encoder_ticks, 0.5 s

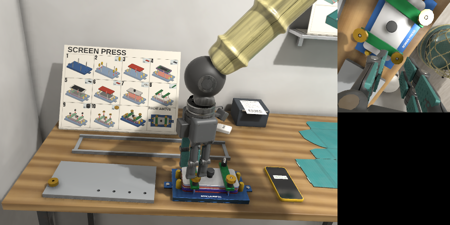R joints 139 18 29 121 -55 -40 163, 613 -105 106, 0 0 -100, -98 22 0, 34. Torso joints 641. Base. Camera 172 249 533, 76 -47 -46, -49 -87 7
3625,2257,2375,3427,1417,1594,3899,34,641,0,0,2048

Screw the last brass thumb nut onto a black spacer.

3514,2238,2532,3294,1394,1468,3410,40,641,0,0,2048
